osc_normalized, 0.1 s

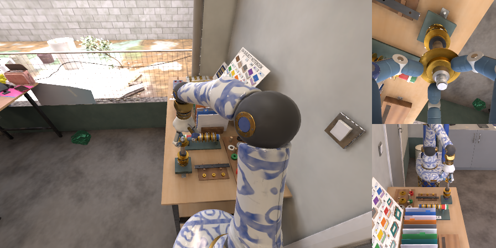R 482 133 211, 0 1 -100, 8 100 1, 36, tips 0 -23 131, 28 16 135, -19 11 132. Base. Camera 22 147 735, 74 -4 -68, -5 -100 0

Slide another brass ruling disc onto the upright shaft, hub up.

[-0.003, -0.008, -0.020, 0.014, 0.002, 0.002, 0.48, 0.000, -0.006, 0.000, 0.009, 0.006, 0.005, 0.000, 0.000, 0.000, 0.000, 0.000, 0.000]
